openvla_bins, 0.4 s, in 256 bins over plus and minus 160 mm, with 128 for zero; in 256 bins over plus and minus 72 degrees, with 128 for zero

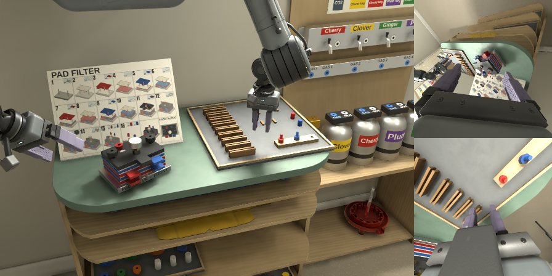R 180 -38 1300, 1 86 51, 94 16 -29, 32. L -340 28 923, 50 38 78, -86 25 44, 94. Base. Camera 735, -1 -86 -51

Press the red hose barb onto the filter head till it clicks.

180 130 150 129 131 129 86 128 128 128 128 128 128 255 128 128 128
